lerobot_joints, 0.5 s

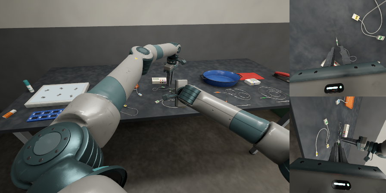R joints 80 -15 -88 78 -147 53 -32, 634 410 964, 55 65 -53, 34 41 85, 7. L joints 95 37 -113 32 109 -81 95, 772 552 897, 3 1 -100, -98 -22 -3, 24. Torso joints 651. Camera 113 69 1389, 52 60 -61, 76 -65 0
{"right_j1.pos": 80.0, "right_j2.pos": -14.8, "right_j3.pos": -88.2, "right_j4.pos": 78.0, "right_j5.pos": -146.9, "right_j6.pos": 52.5, "right_j7.pos": -32.2, "right_grip.pos": 5, "left_j1.pos": 95.4, "left_j2.pos": 37.1, "left_j3.pos": -112.7, "left_j4.pos": 31.8, "left_j5.pos": 108.7, "left_j6.pos": -81.4, "left_j7.pos": 95.3, "left_grip.pos": 19, "t1.pos": 650.9}

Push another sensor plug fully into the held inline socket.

{"right_j1.pos": 79.9, "right_j2.pos": -14.8, "right_j3.pos": -88.2, "right_j4.pos": 77.9, "right_j5.pos": -146.9, "right_j6.pos": 52.5, "right_j7.pos": -32.2, "right_grip.pos": 0, "left_j1.pos": 93.9, "left_j2.pos": 37.0, "left_j3.pos": -114.4, "left_j4.pos": 35.2, "left_j5.pos": 109.4, "left_j6.pos": -77.7, "left_j7.pos": 98.1, "left_grip.pos": 19, "t1.pos": 651.5}
